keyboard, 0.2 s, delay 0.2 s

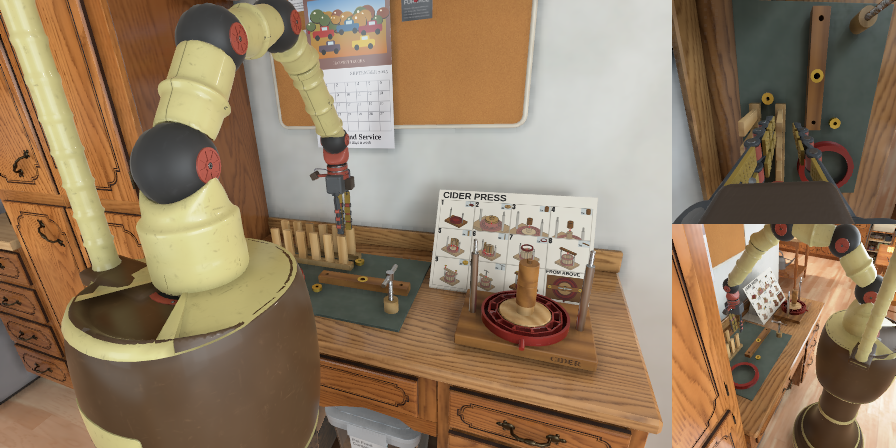R -26 529 1220, 0 100 -1, -36 -1 -93, 28. Base. Camera 699, -4 39 92, 100 9 0

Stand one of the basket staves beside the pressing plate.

> a2 f3 w2 k1 e1
